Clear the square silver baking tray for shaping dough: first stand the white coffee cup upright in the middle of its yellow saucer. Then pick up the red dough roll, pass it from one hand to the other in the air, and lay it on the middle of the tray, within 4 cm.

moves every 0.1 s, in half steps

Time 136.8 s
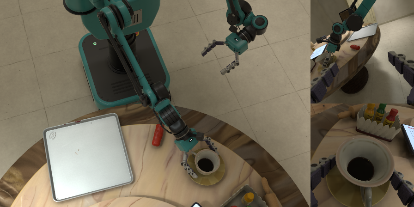C563 R560867372559558444432500427116e470789489 L567839471424527441444517581116e562751550

hold
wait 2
R484482513 L484502489504494499496
R470468527 L467508473508486499488
R449448545 L445514452512478498500
R435436558500498500497 L429520439515470495491
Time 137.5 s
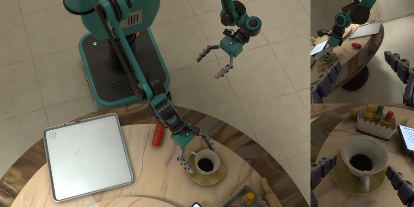C563 R555861376559558444431500427116e468780490 L561841465429530437437514577101e559749549

R419432560500492500500 L421524428519466495500
R406434558500486500490 L416528425521462494492
R393442549502476500500 L416528423521462494500
R385450540502468498494 L414528423521462494493
R380456532502464498500 L414528423521462494500
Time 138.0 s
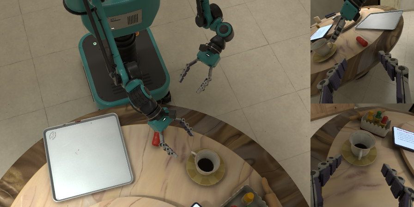C563 R534849388567558453443500418099e456758496 L543847449449543426419505559080e545744542

R379458530500462498493 L414528425521460494492
R379458530500460498500 L414528425519460495500
R379458530500460498494 L417526427519462495494
R377458531500460498500 L419526428520464497500
R379458530500460498493 L426524431520466497497
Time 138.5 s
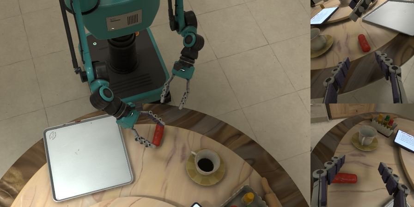C563 R508841394578557473468500405082e440751496 L525854433471556423406500535063e528742536

R378458533500460498500 L440518445514472498500
R380458532500460498494 L455510461510478496500
R380458532502460498500 L476504480
R380458532502460498494 L488500492
R383460530500462498500
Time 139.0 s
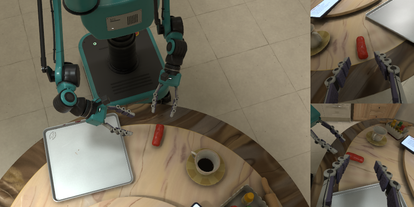C563 R485834400582556494493500400064e427749495 L518857426482561423403500524062e519742532

R391462529500464498500
R413468523500472500497
R434476519502478500500
R464486512
hold
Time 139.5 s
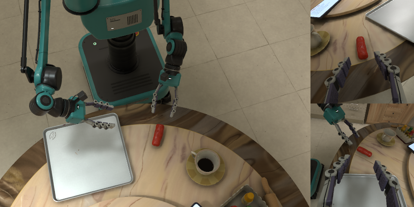C563 R466828405582556510512500401062e420750494 L518857426482561423403500524062e519742532

R496494503500498500500
hold
R500496502
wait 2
R503496504
R507498505 L503494504
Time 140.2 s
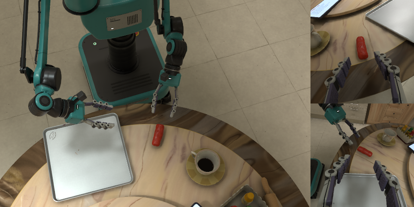C563 R466828405582556511513500401062e419751494 L518857426482561423403500524062e519742532

hold
hold
hold
R500496502 L500498500
L496510487
L493524471
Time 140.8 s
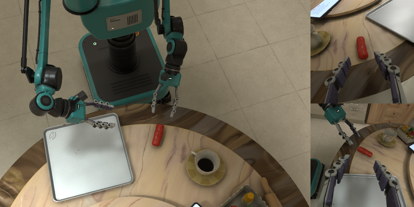C563 R467829405582556511513500401062e420751494 L518857425482561423403500524062e519743532

L489540449
L490548439
L488546441500498502500
L490538451
L492528463
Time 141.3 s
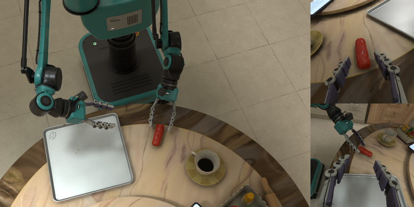C563 R467829405582556511513500401062e420750494 L515867413482561423403500523062e518753522

L495520472
L497512484
hold
hold
L500496502500500500460
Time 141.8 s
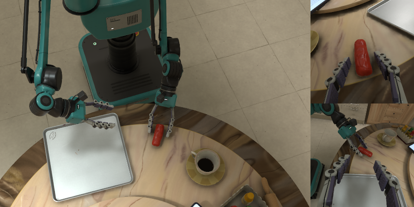C563 R467829405582556511513500401062e420750494 L514870409482561423403499523062e518757519

L500496502500500500460
L500496502500500500460
L500496502500500500460
hold
hold
